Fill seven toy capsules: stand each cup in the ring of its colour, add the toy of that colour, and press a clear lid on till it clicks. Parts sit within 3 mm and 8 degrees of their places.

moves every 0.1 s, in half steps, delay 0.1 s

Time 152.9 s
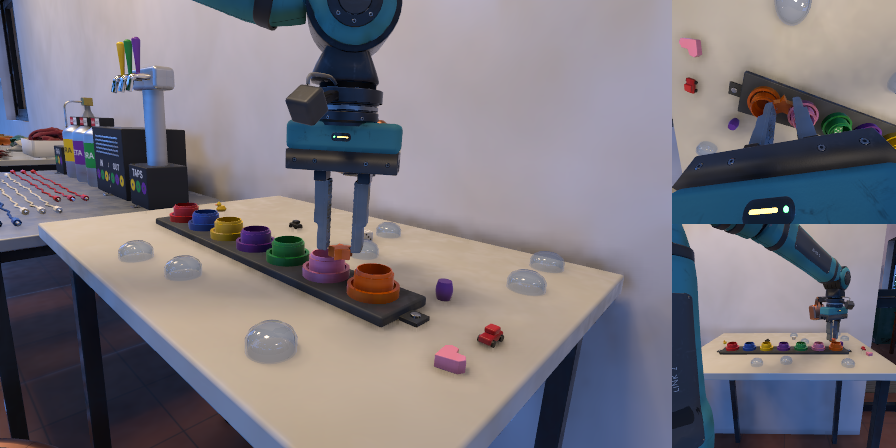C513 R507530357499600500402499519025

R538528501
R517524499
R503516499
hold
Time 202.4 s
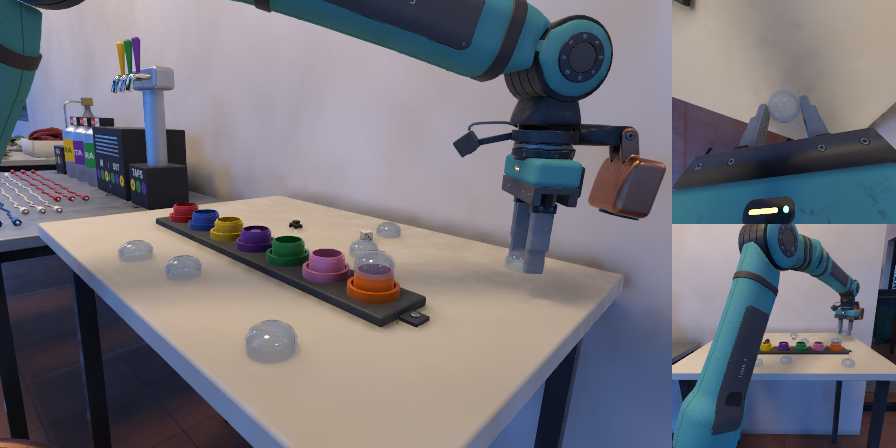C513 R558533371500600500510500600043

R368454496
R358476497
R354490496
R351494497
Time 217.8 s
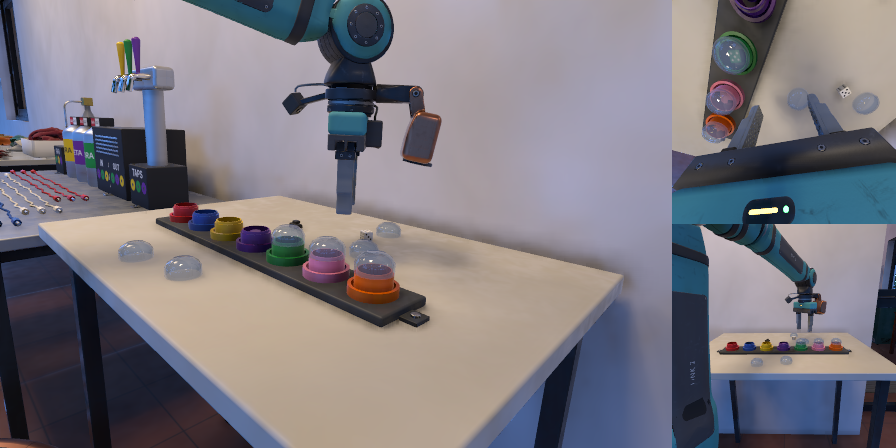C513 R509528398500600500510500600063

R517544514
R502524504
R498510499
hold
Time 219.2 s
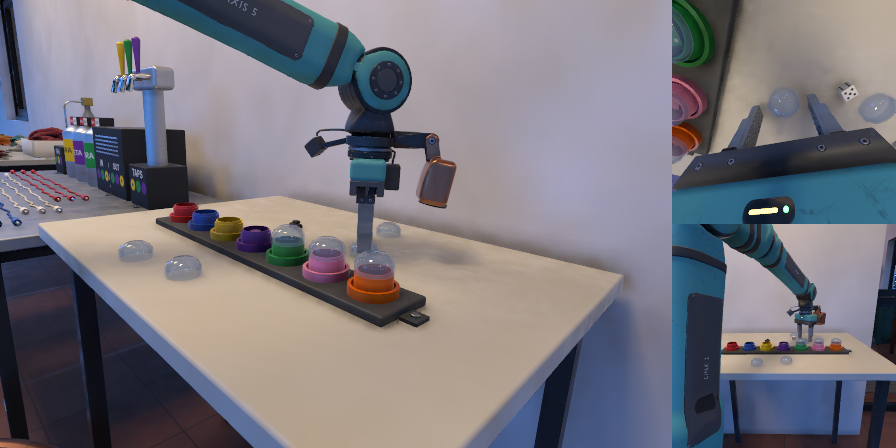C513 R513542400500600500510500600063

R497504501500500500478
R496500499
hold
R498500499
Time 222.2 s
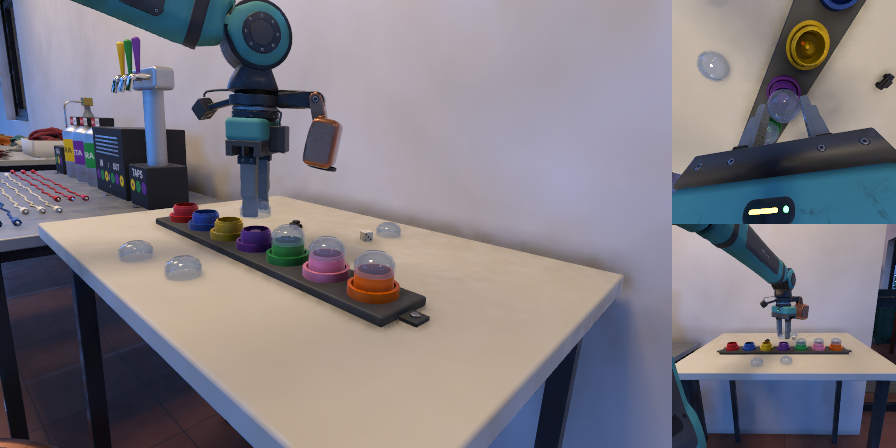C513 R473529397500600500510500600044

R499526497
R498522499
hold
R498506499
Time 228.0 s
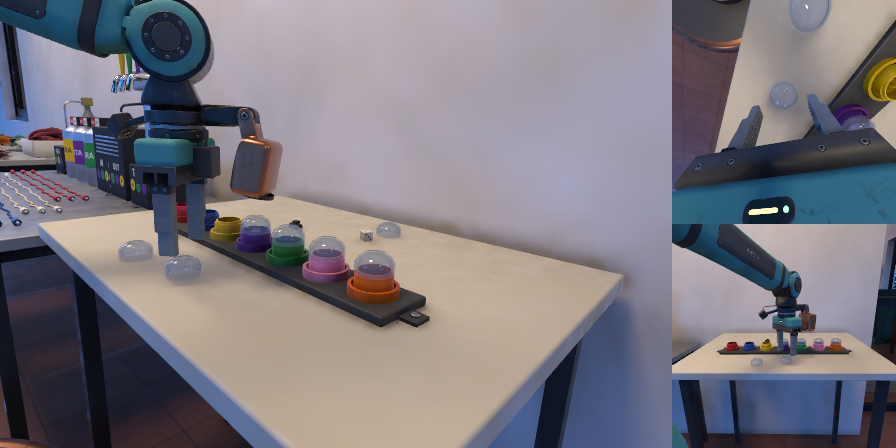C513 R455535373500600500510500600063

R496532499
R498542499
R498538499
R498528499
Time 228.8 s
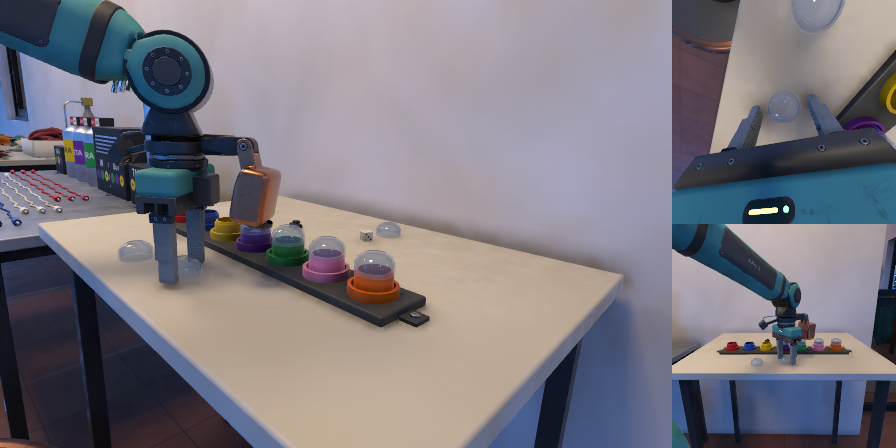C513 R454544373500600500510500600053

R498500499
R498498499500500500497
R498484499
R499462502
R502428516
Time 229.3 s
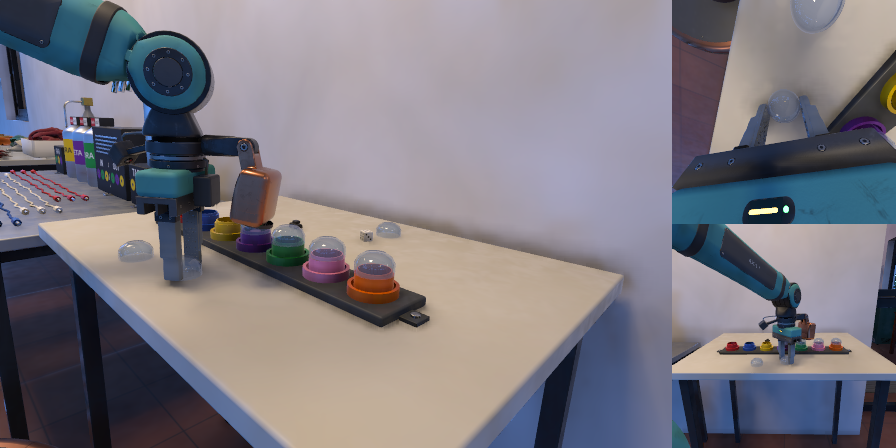C513 R454543373500600500510500600042

R504406537
R508406570
R513426600
R516454624
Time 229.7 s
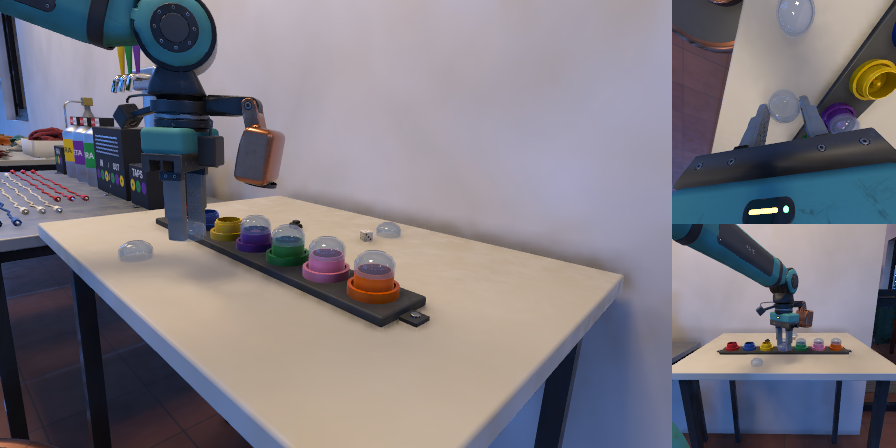C513 R455529381500600500510500600042

R518478632
R517498626
R515510611
R509518576
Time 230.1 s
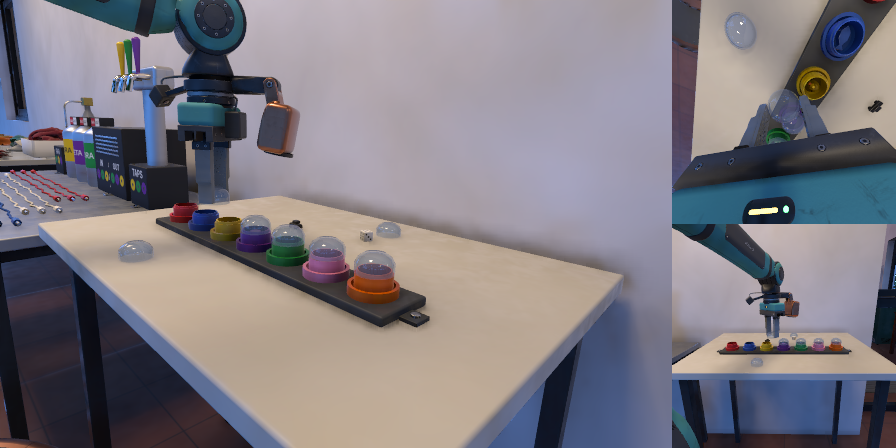C513 R458525402500600499510501600042

R504524544
R499520516
hold
hold
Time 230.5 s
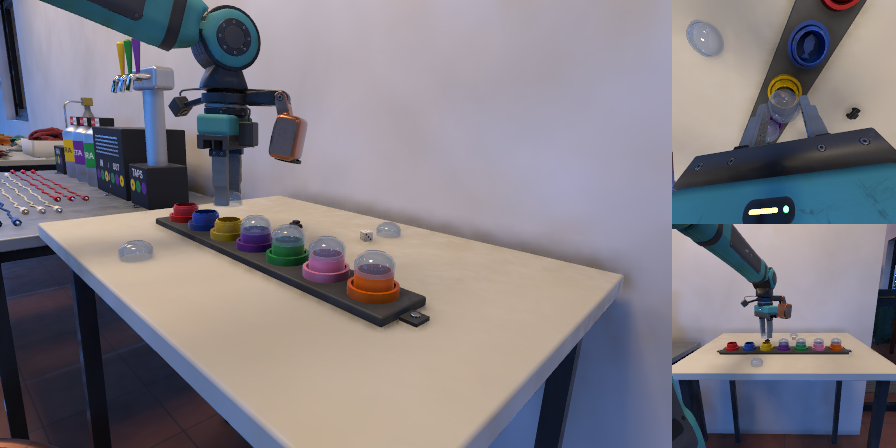C513 R459529410500600500510500600043

hold
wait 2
R498498499501500498497
hold
hold
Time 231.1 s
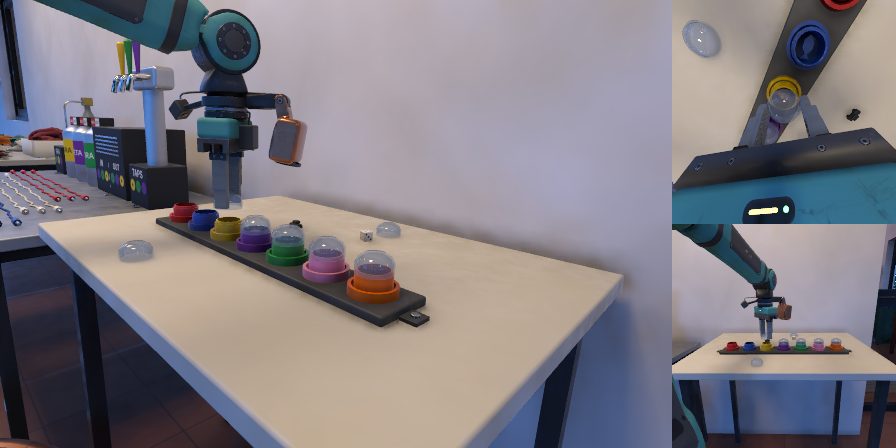C513 R459529410500600500510500600044

hold
R499510497
R501520498500500500506
R501526498
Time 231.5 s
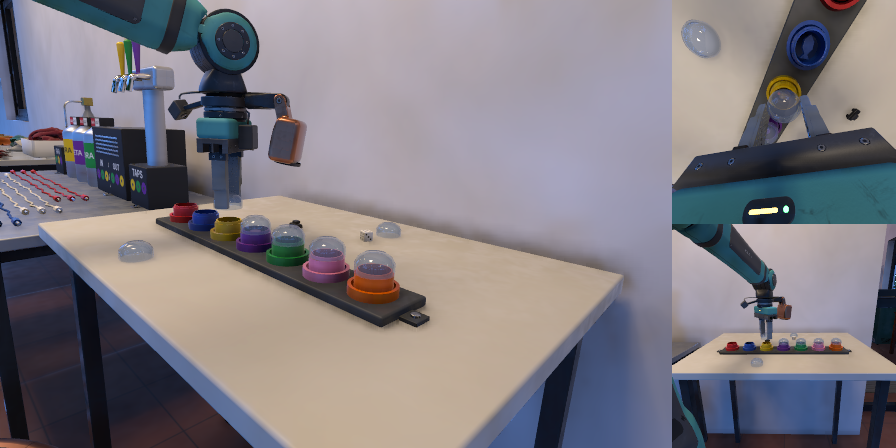C513 R459529410500600501510499600044

R500522500
hold
hold
hold
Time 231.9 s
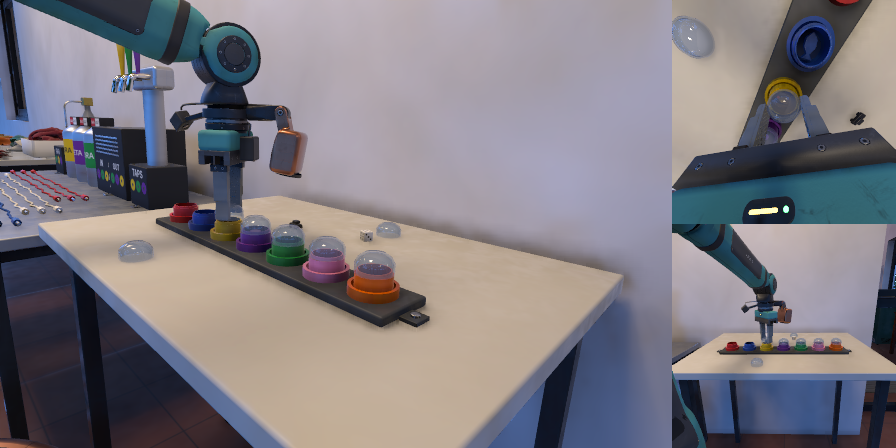C513 R460534410500600500510500600044

R498498499500500500510
R498498499500500500509
hold
hold
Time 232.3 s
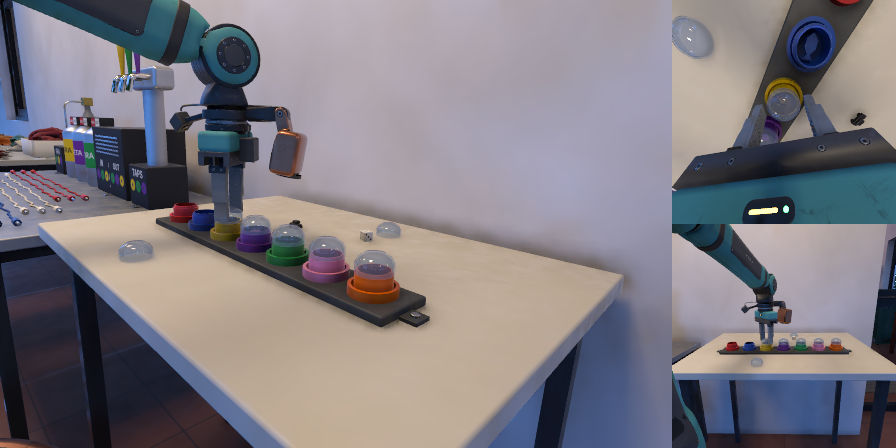C513 R460534410500600500510500600053

R498496499
R498480499
R498466499
R497466498
R498476499
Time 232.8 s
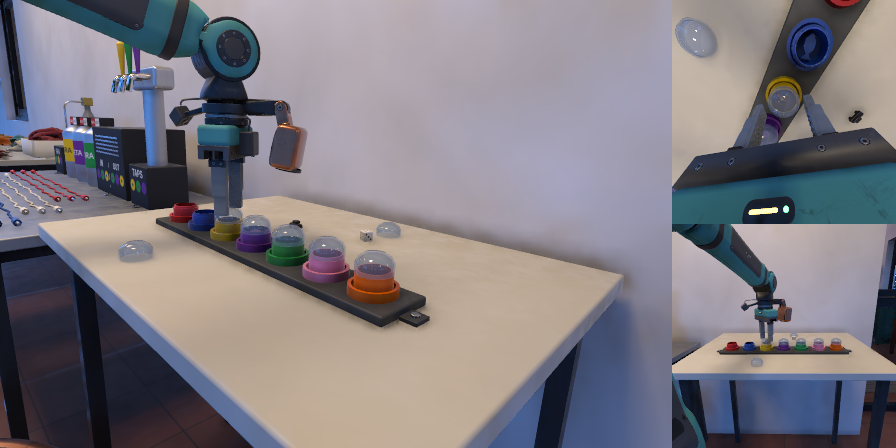C513 R459531410500600500510500600053

hold
hold
hold
R498498499500500500463
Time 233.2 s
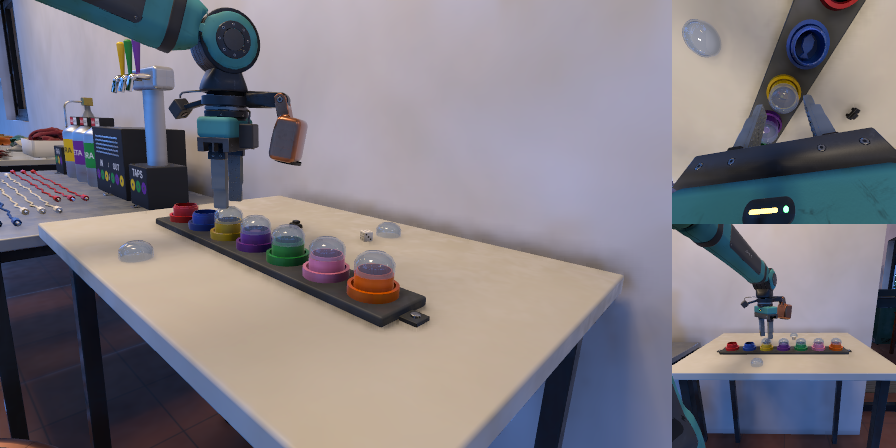C513 R459529410500600500510500600053

hold
hold
hold
hold
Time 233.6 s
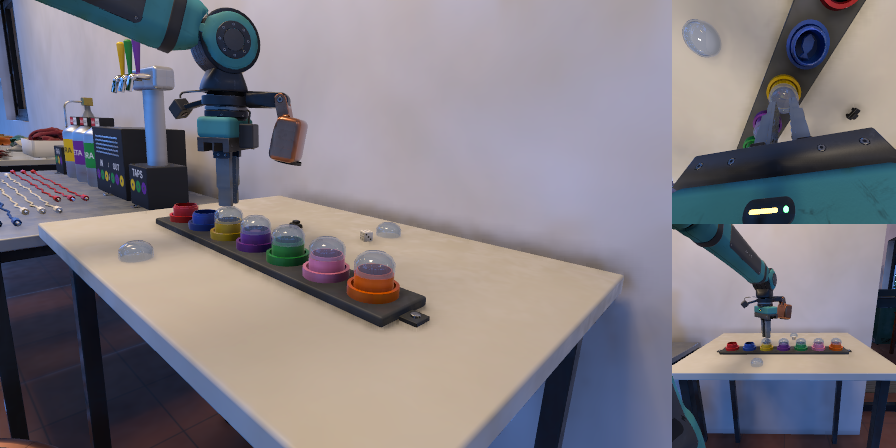C513 R459529410500600500510500600016

hold
R498502499
R498508499
R498516499
R498522499
R498524499
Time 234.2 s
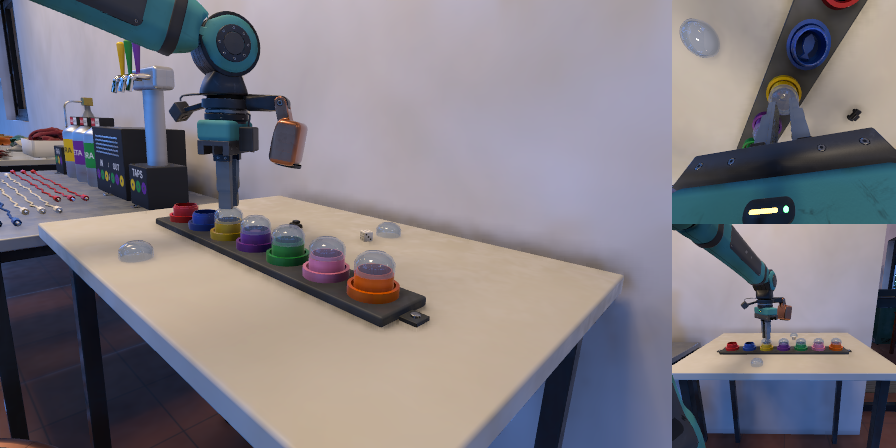C513 R459530410500600500510500600016

R498530499
R498532499
R498530499
hold
R498530499
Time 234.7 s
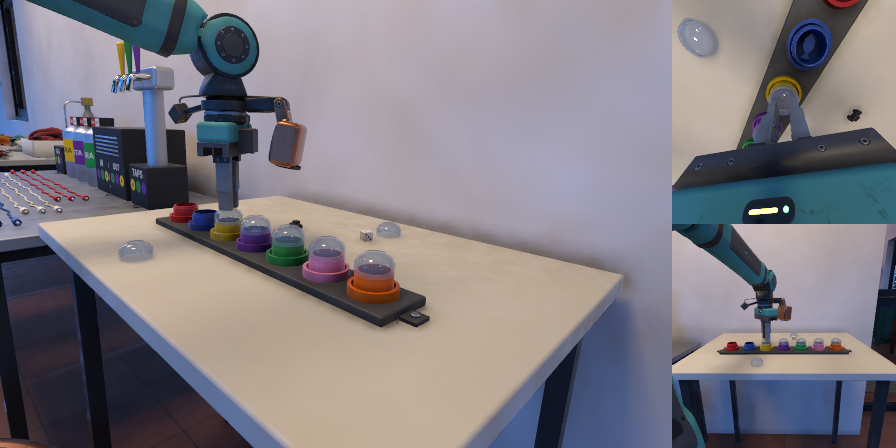C513 R459530410501600500510499600016

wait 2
R497506498
R497484498
R504472501
R518464505
R549468513
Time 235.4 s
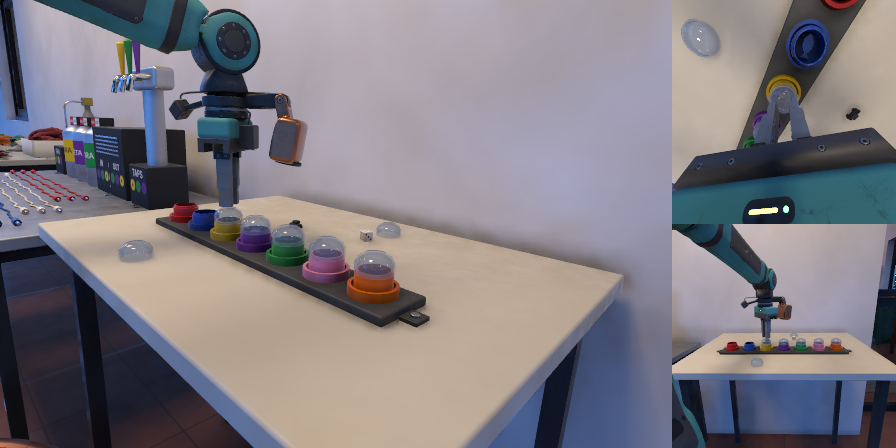C513 R460527410500600500510500600016

R582480526500500500540
R606490535500500500540
R619496538500500500540
R622496541500500500522
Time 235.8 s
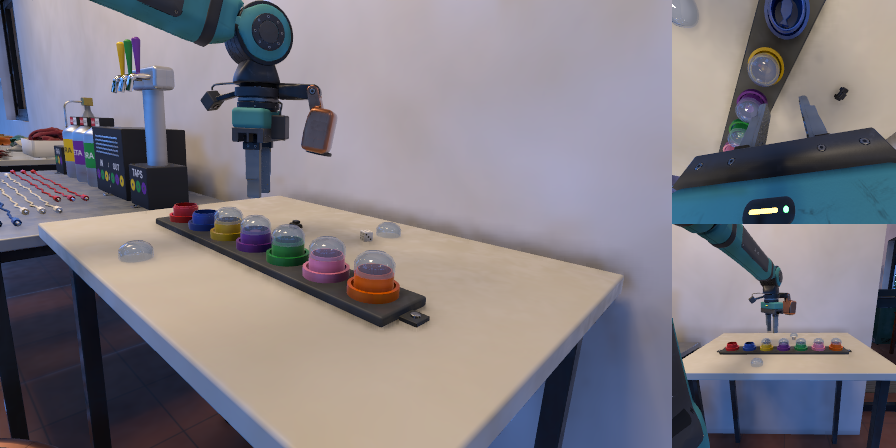C513 R476525415500600500510500600059

R623496539
R623498539
R623498539
R622498541
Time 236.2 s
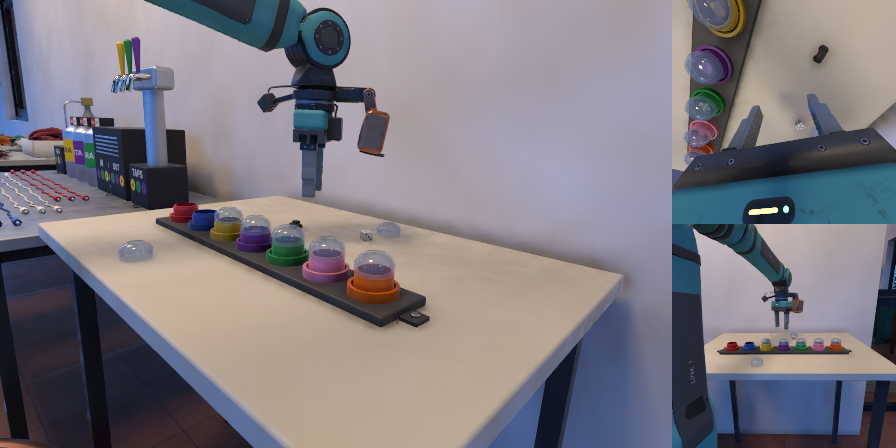C513 R497525422499600500510500600063

R622498541
R622506541
R616516539
R594534532
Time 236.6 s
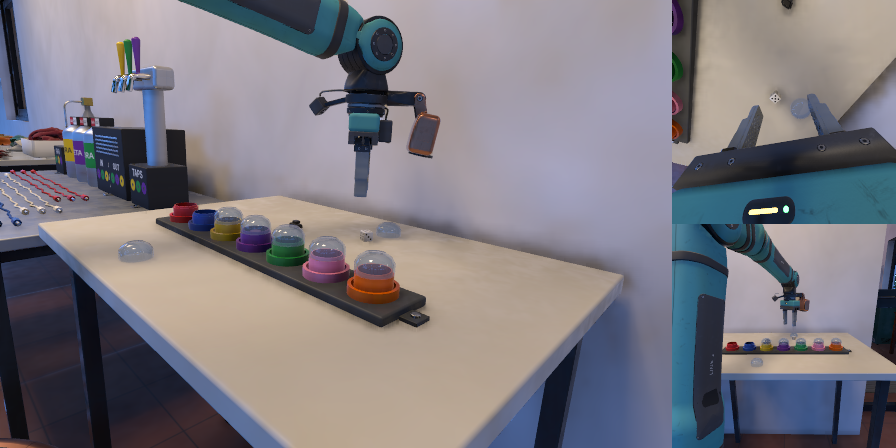C513 R515525428499600500510500600063

R565548522
R534548511
R514538504
hold
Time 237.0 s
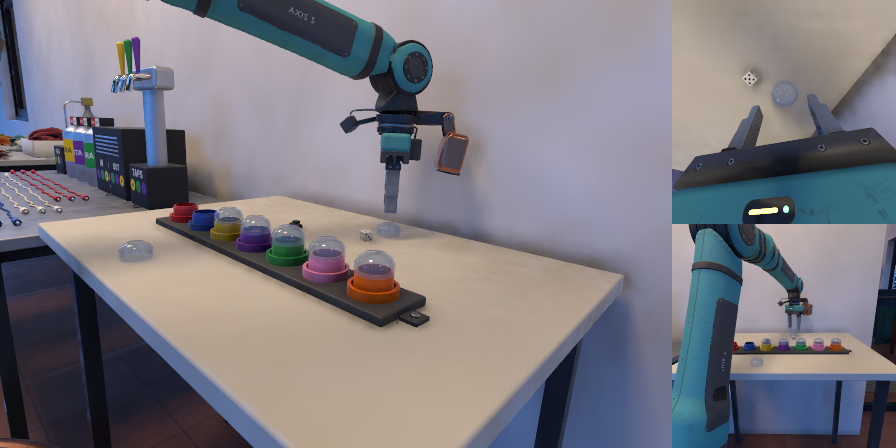C513 R526534432500600500510500600063

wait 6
R496498499
hold
hold
R497496501
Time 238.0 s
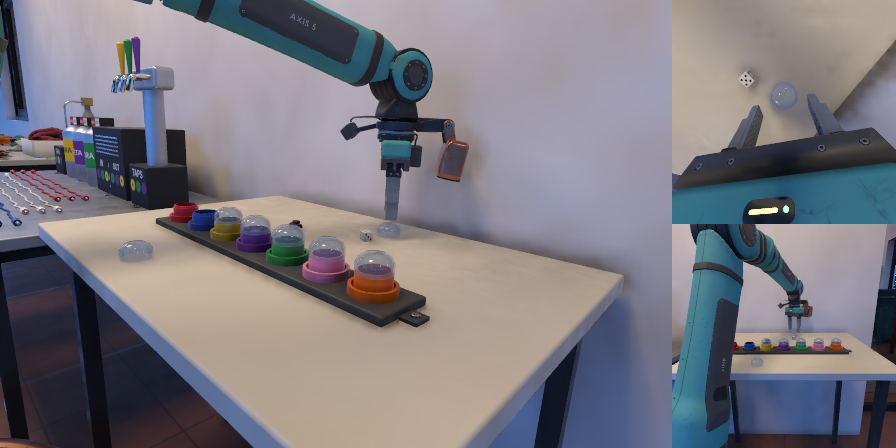C513 R526535432500600500510500600063

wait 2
R497506501
R496516499
R496532499
R498540499
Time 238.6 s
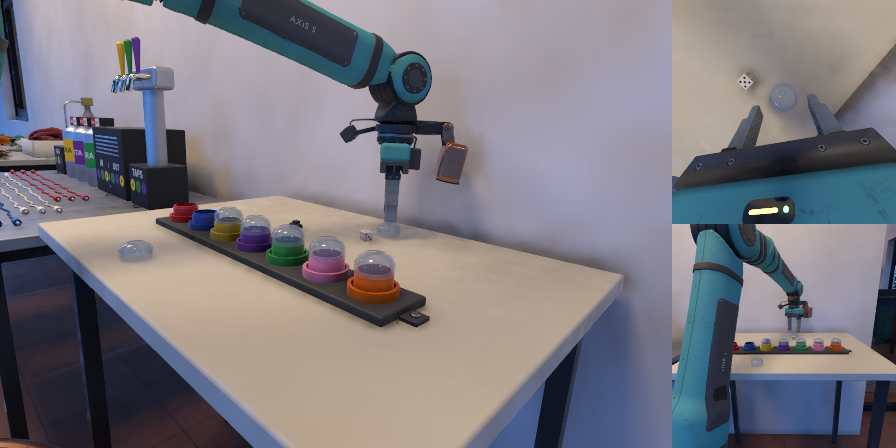C513 R526538432500600500510500600063

R498538499
R498528499
hold
R497502501501500498478
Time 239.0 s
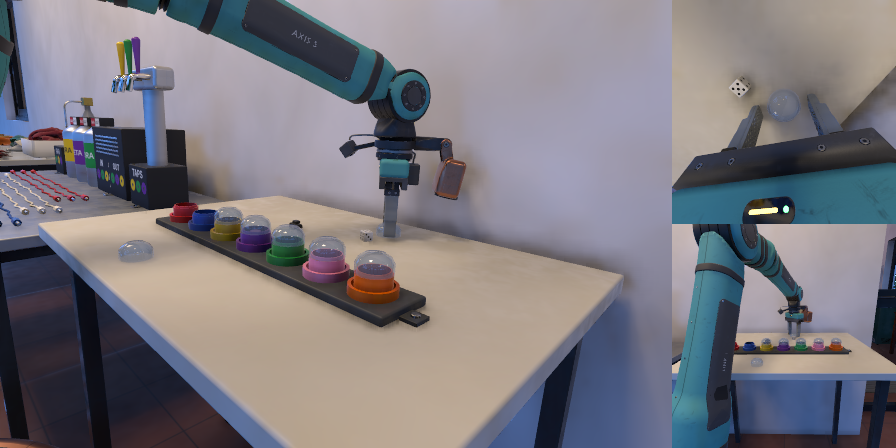C513 R526544432500600500510500600063

R497500501
hold
hold
R498496499500500500497
R497484498
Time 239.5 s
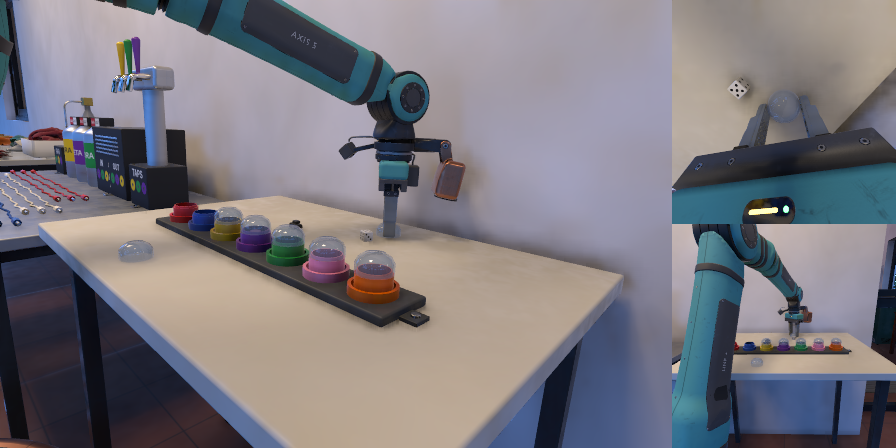C513 R526544432500600500510499600043

R494464498
R481432497
R462408496
R429406491
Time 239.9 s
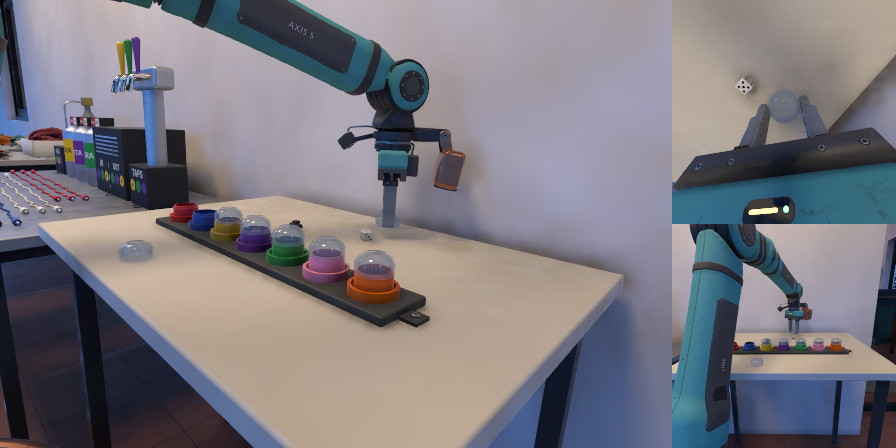C513 R524535431500600501510499600042

R401422489
R379450487
R369472484
R362488483
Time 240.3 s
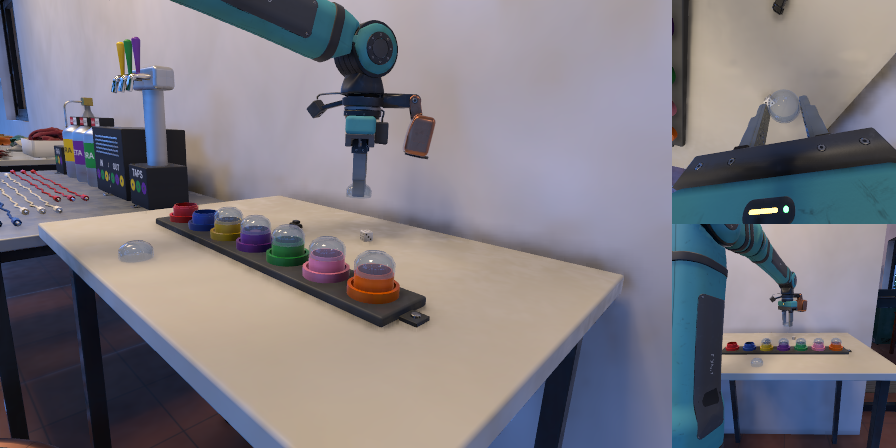C513 R506525429501600501510499600042

R360494483
R360496483
R361498484
R361498484
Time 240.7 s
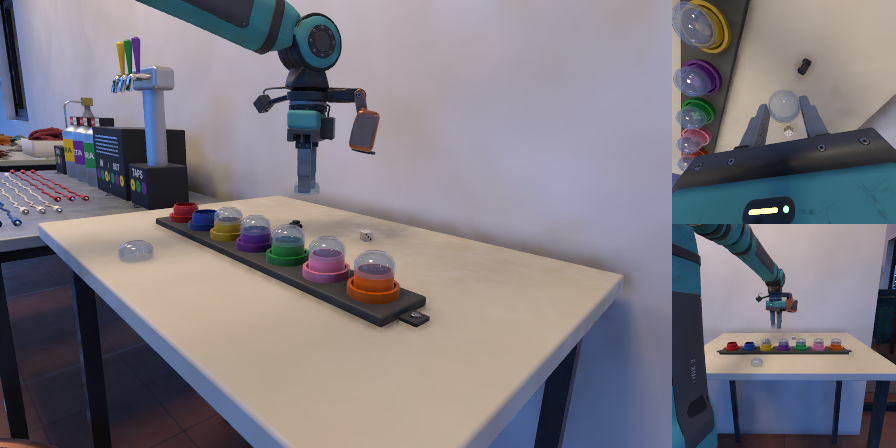C513 R483525427501600500510499600042

R361498484
R360496483
R362498483
R376502484
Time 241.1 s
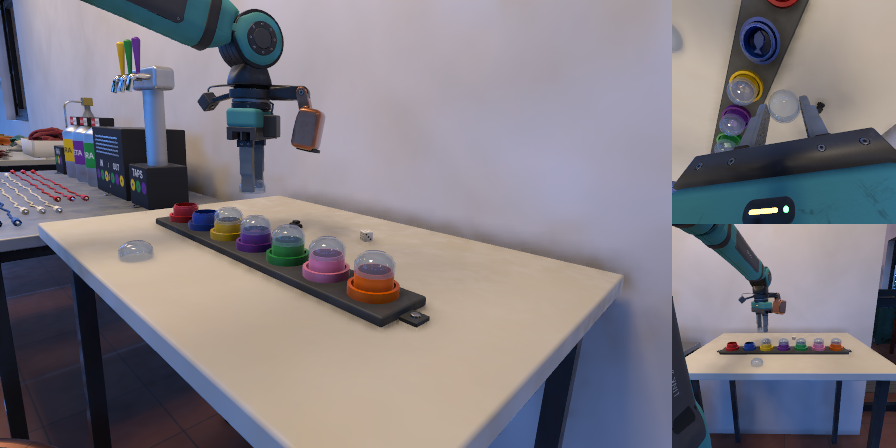C513 R463525425501600500510500600042

R395510488
R431518492499500502500
R462522496
R485518497
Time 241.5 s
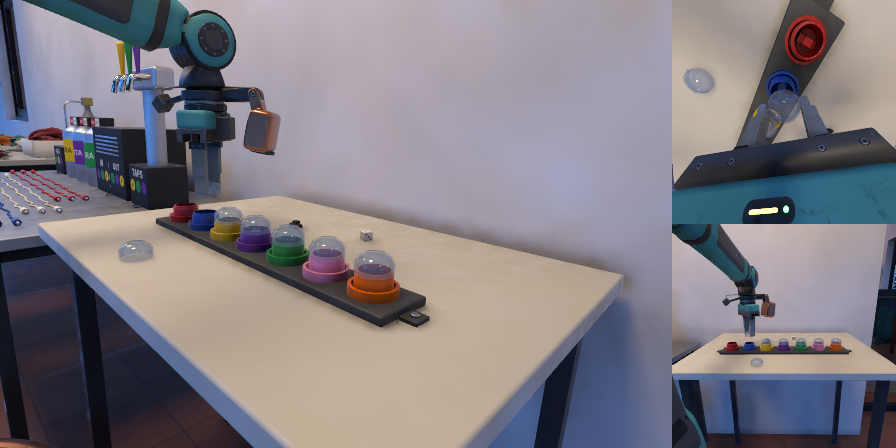C513 R447527423501600500510500600042

hold
hold
hold
hold
hold
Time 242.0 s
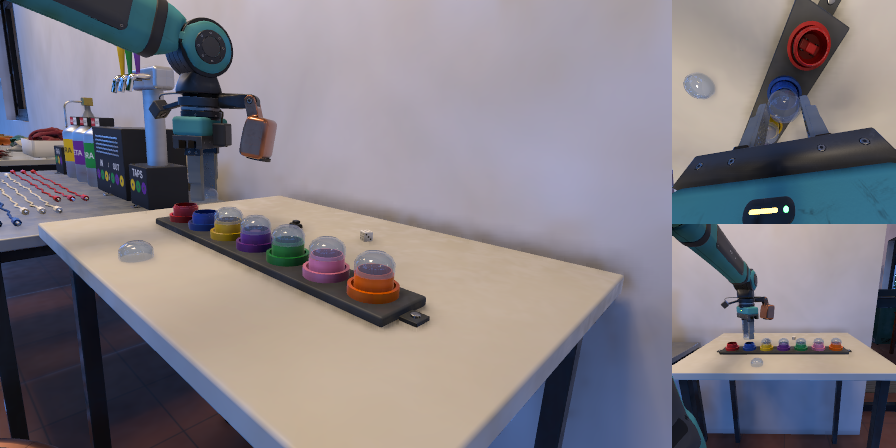C513 R446529423500600500510500600044

hold
R501498498
hold
hold
hold
R498498499500500500506
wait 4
R498510499
R498520499
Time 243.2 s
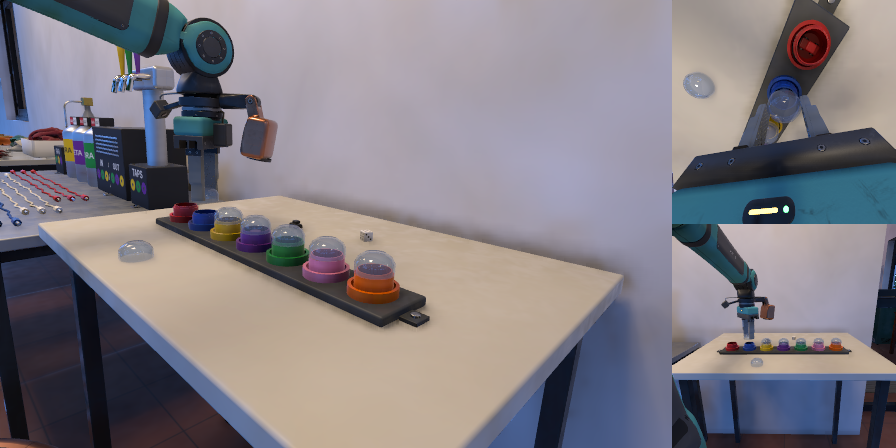C513 R446529423500600500510500600044

R498526499
R498522499
R498514499
hold
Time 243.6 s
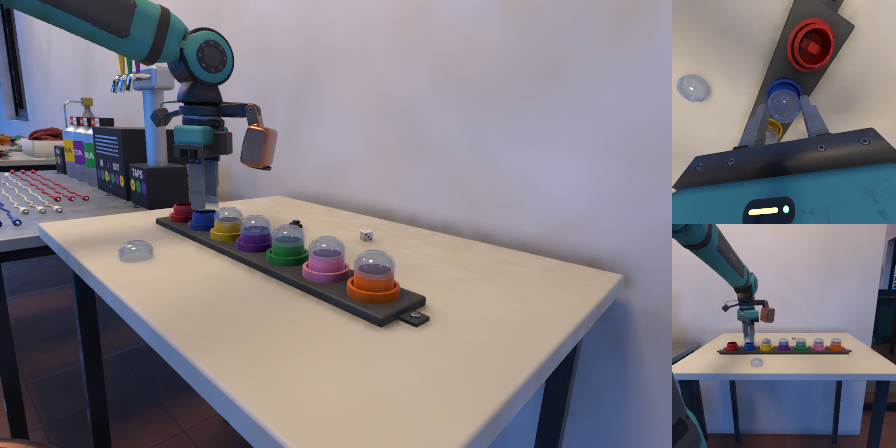C513 R446533423500600500510500600044

hold
R498498499500500500510
R498498499500500500509
hold
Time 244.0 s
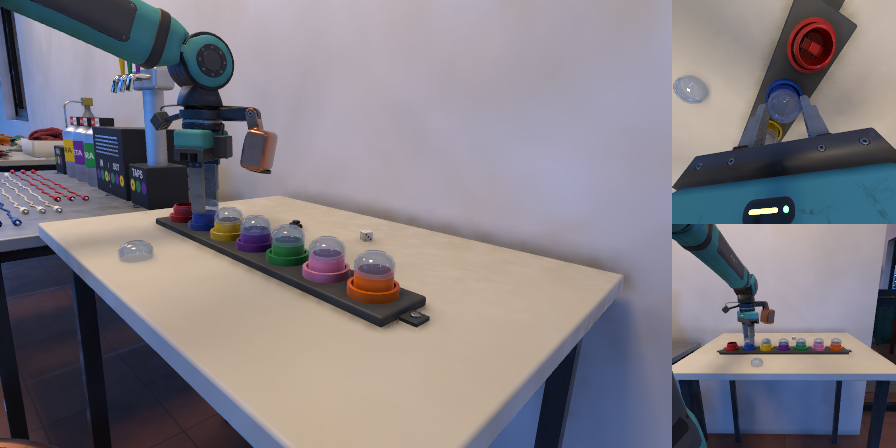C513 R446534423500600500510500600053

hold
R499494497
R498480499
R498466499
R498466499
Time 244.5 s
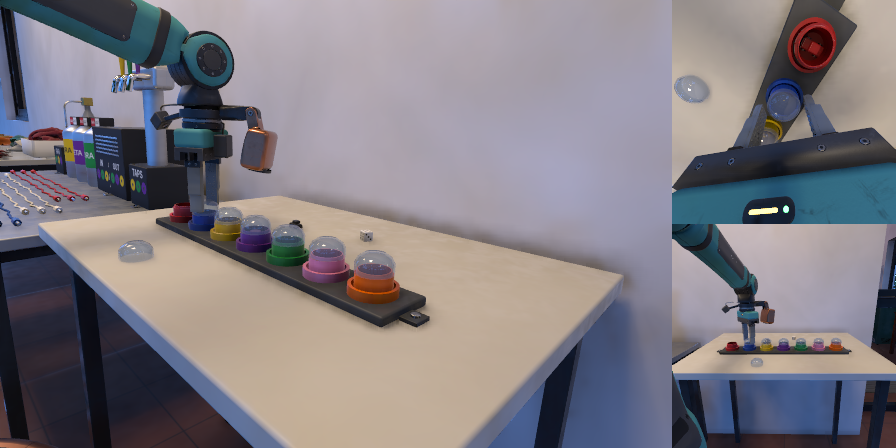C513 R446532423500600500510500600053

R498476499
hold
hold
hold
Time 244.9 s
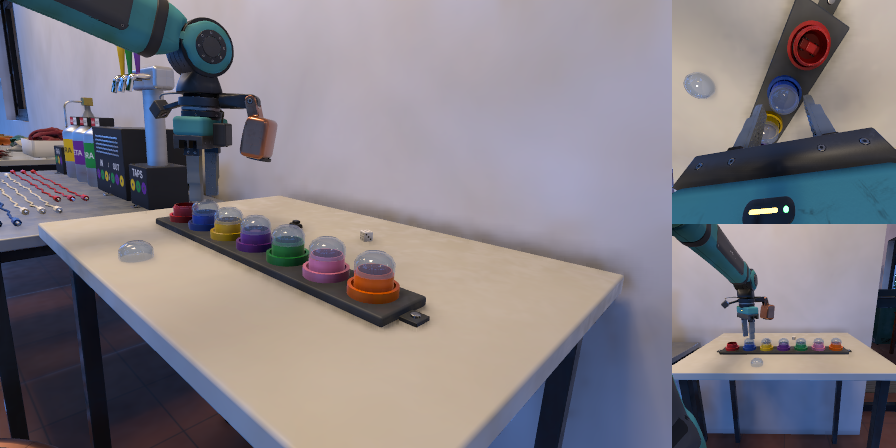C513 R446529423500600500510500600053

R498498499501500498463
hold
hold
hold
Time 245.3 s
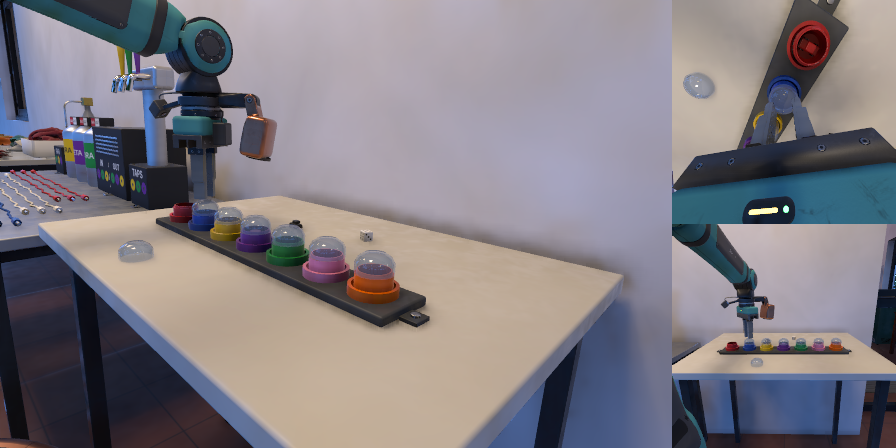C513 R446529423500600500510500600016

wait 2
R499502497
R499508497
R499516497
R498522499
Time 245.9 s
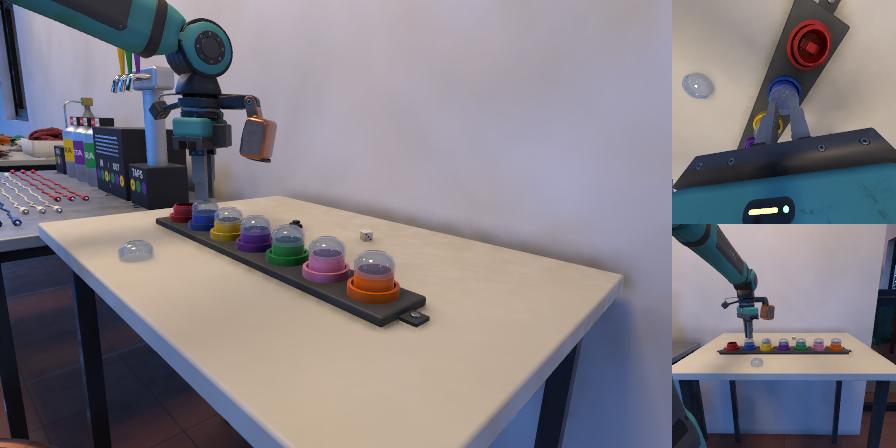C513 R446530423500600500510500600016

R498524499
R498530499
R498532499
hold
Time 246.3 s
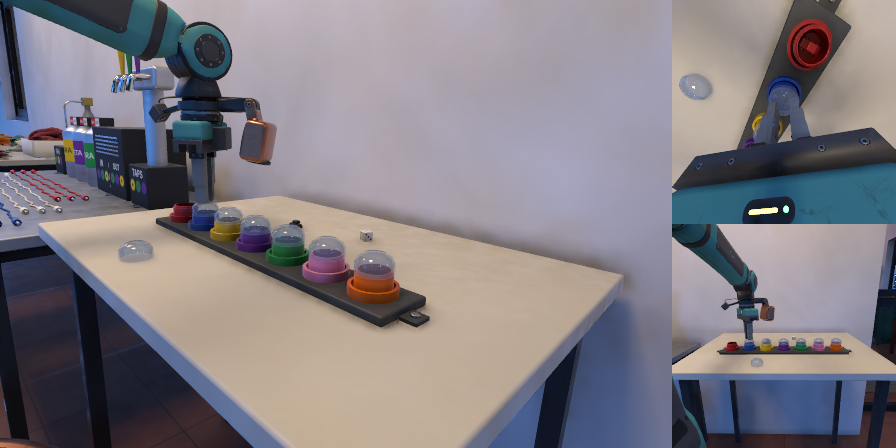C513 R446530423501600500510499600016

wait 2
R498506499
R498484496
R495472489
R488464478
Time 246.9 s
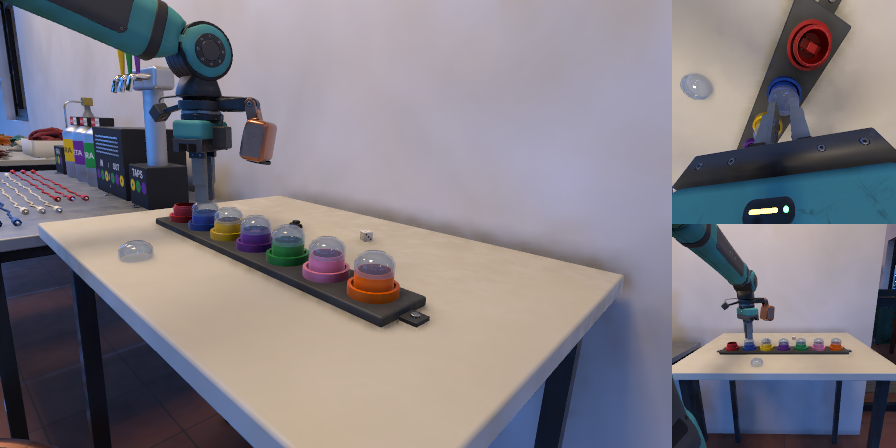C513 R446530423500600500510500600016

R477468448
R467478420500500500540
R457488395500500500540
R452496384500500500539
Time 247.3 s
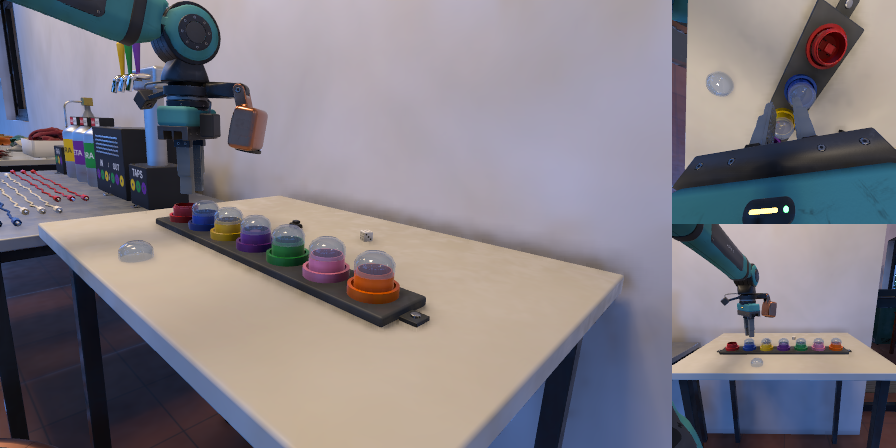C513 R442525414500600500510500600035

R452506381
R455516388
R463534408
R474548435
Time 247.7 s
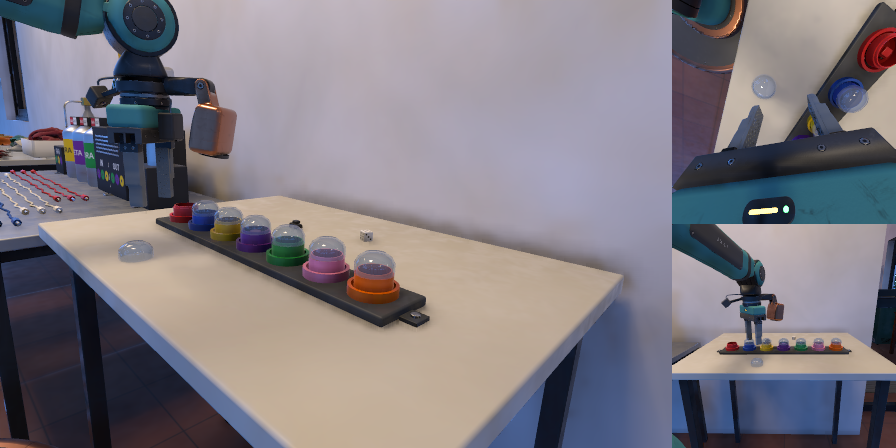C513 R434527393500600501510499600063

R486550464
R494540484
R497522493
R499510497
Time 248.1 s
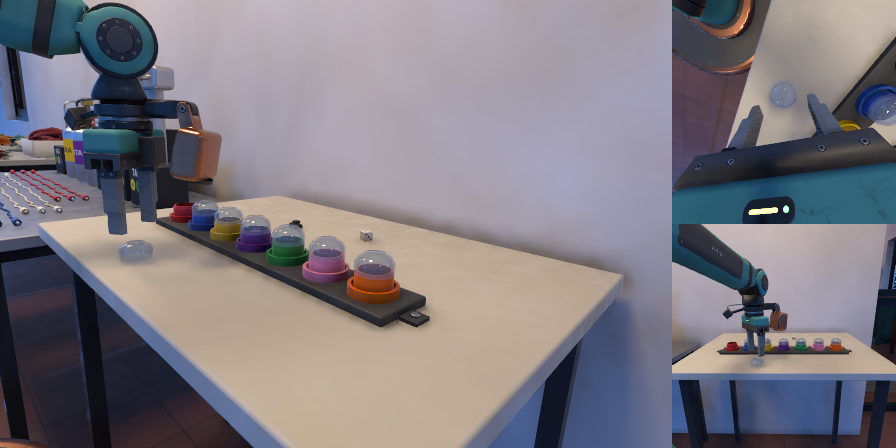C513 R432534388500600500510500600063

hold
hold
hold
R498508499
R498518499
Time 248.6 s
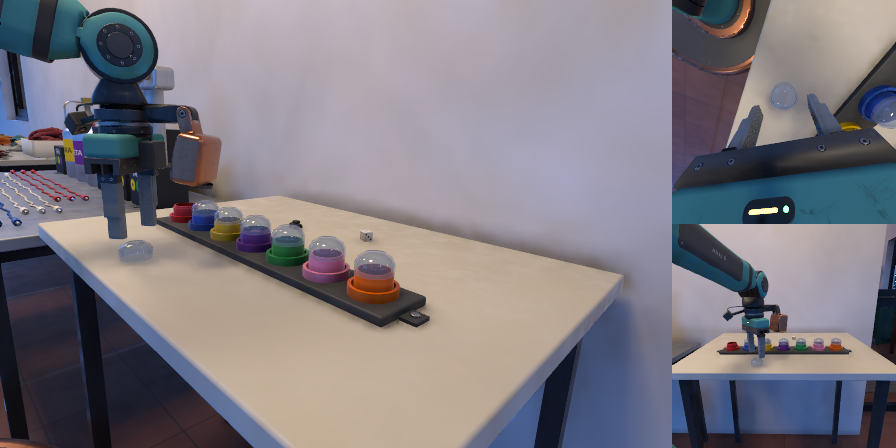C513 R432535388500600500510500600063

R498532499
R500540500
R500538500
R498530499
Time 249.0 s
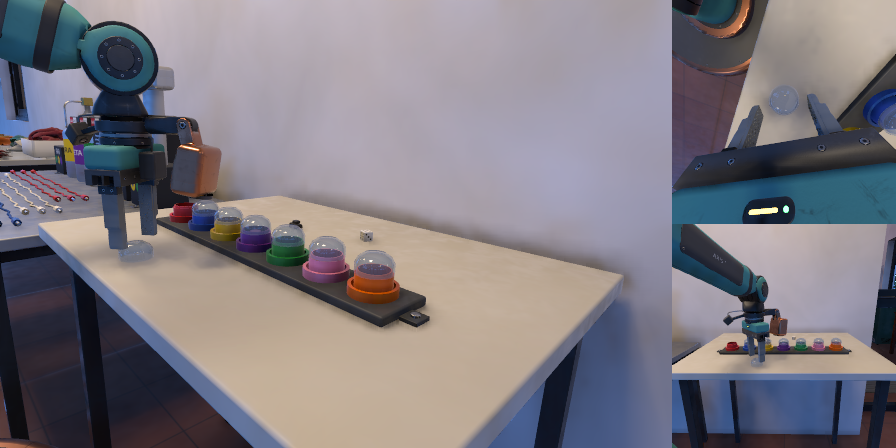C513 R432540388500600500510500600063

hold
R499506497500500500478
R501502498
hold
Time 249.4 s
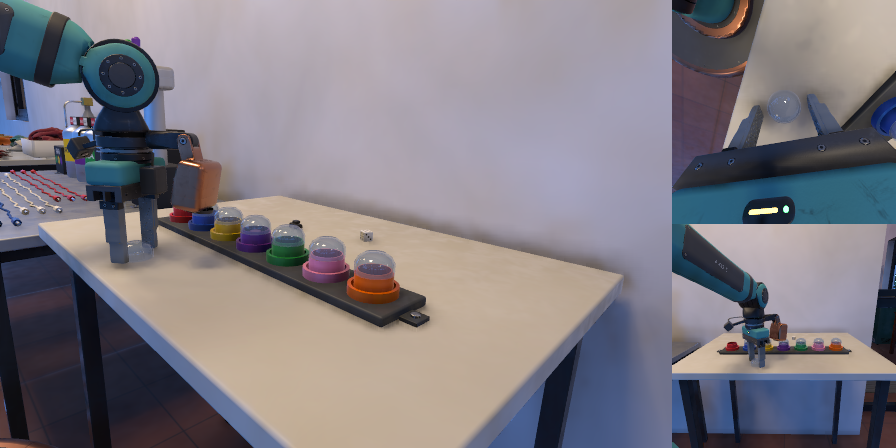C513 R432544388500600500510500600053

hold
R500498500
R500484500
R501464503
R499432516
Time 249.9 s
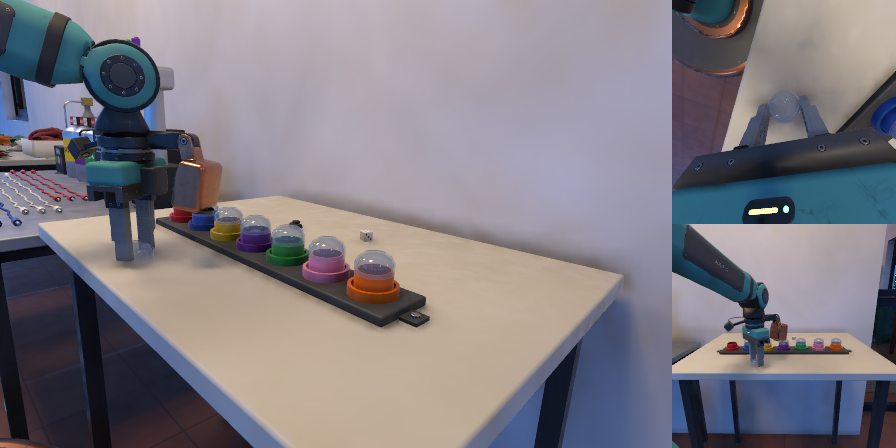C513 R432543388500600500510500600043

R499408538
R498408571
R501426599
R502454624
